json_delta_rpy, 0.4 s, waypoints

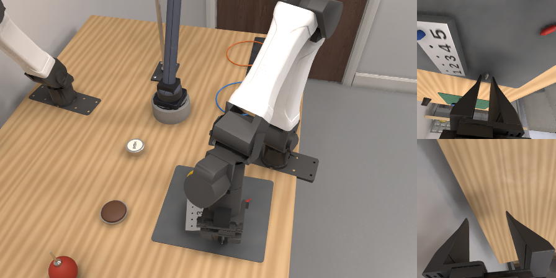R 398 -298 127, 1 3 -100, -3 100 3, 75. L 305 255 18, 42 9 -90, -21 98 0, 21. Camera 662 368 719, -62 -25 -74, -36 93 -1

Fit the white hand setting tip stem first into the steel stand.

{"right": {"position": {"x": 0.1, "y": 0.1, "z": 0.1}}, "left": {"position": {"x": -5.2, "y": -1.0, "z": 4.2}, "rotation": {"roll": 3.2, "pitch": -13.0, "yaw": -1.3}}}
